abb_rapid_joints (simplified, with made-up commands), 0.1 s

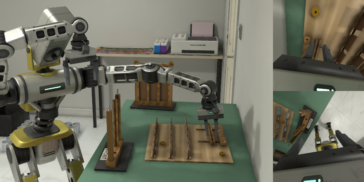R joints 143 6 -100 77 -38 98 -109, 340 31 371, 0 0 -100, 0 -100 0, 110. L joints 100 50 -120 36 -72 76 -58, 538 561 74, 8 9 -99, -65 -75 -13, 29. Torso joints 354. Base. Camera 1604 -609 762, -78 55 -30, 58 81 -1
T_ROB_R: MoveAbsJ [142.6,5.7,-100.3,77.2,-38.2,98.2,-109.5], v10, fine, tool0;
T_ROB_R: g_MoveTo 110.0;
T_ROB_L: MoveAbsJ [99.9,50.3,-119.7,36.4,-72.2,76.2,-57.6], v10, fine, tool0;
T_ROB_L: g_MoveTo 29.1;
Set_torso [353.9];
Set_base [0.0,0.0,0.0];

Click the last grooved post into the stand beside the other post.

T_ROB_L: MoveAbsJ [96.7,49.5,-119.0,34.1,-71.3,74.4,-58.3], v150, fine, tool0;
